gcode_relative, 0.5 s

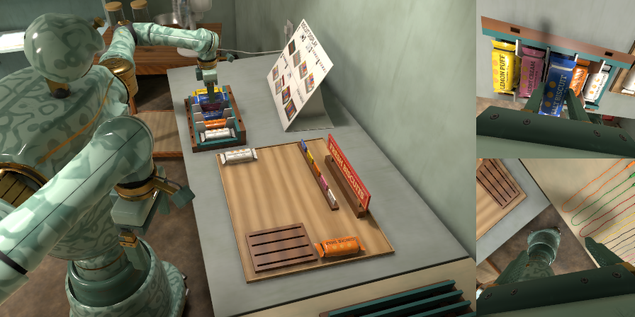R 370 -244 314, 0 0 -100, 0 -100 0, 110. L 275 517 126, 1 -1 -100, 37 -93 1, 41. Base. Camera 611 -602 838, -16 73 -66, 98 18 -3

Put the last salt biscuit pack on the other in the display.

T2 G91 G1 X0.1 Y-0.7 Z-35.4 A0.0 B0.1 C0.4 S39.3
